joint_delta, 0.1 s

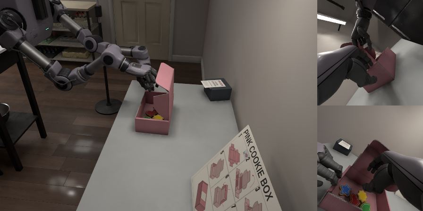R joints 35 -6 92 -7 -65 1, 707 -240 949, 43 -1 -90, 90 -2 43, 40, tips 15 19 125, 23 74 125, 5 74 126, -11 40 66, -27 38 59. L joints 51 -17 41 71 -57 -93, 692 -147 869, 36 -66 -66, -10 68 -73, 30, tips 15 -24 125, 23 -70 125, 5 -69 125, -11 -40 66, -27 -38 60. Torso joints 438. Base. Camera 841 -1226 1506, -8 83 -56, 99 11 2

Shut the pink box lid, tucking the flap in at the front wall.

R522495563492411493500t500500500i500500500m500500499r500500500l500499500 L488499504479499503485t500500500i498526492m500500500r500500500l500500499 T499 B500500500
